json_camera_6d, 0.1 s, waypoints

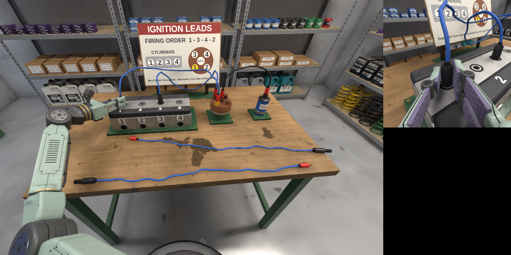R -329 -121 743, 50 -40 77, 86 33 -38, 19. Base. Head -6 42. Camera 539, 0 -75 -66
{"arm": {"position": [-0.329, -0.121, 0.743], "rotation": [0.104, -0.852, -0.513, 0.862, 0.334, -0.380], "gripper": 0.019}, "base": [0.000, 0.000, 0.000], "head": [-0.106, 0.726]}

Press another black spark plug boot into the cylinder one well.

{"arm": {"position": [-0.328, -0.123, 0.740], "rotation": [0.105, -0.853, -0.511, 0.862, 0.334, -0.381], "gripper": 0.000}, "base": [0.000, -0.001, 0.000], "head": [-0.106, 0.726]}
